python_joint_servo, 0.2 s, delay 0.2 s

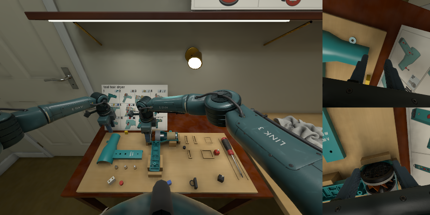R joints 87 -7 -112 56 -80 71 -27, 502 73 798, 0 0 -100, 100 -1 0, 66. L joints 79 42 -95 69 -93 75 -59, 553 301 791, 0 -1 -100, 100 5 0, 34. Torso joints 350. Base. Head 0 38. Camera 116 0 1290, 79 0 -61, 0 -100 0
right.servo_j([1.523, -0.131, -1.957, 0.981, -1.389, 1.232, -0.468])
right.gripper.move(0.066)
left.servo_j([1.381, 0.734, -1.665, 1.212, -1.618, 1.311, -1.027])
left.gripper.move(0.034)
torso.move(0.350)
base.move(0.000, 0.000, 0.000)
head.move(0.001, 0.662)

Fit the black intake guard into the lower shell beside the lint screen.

right.servo_j([1.518, -0.133, -1.959, 0.977, -1.392, 1.228, -0.470])
right.gripper.move(0.056)
left.servo_j([1.380, 0.733, -1.665, 1.211, -1.618, 1.311, -1.028])
left.gripper.move(0.023)
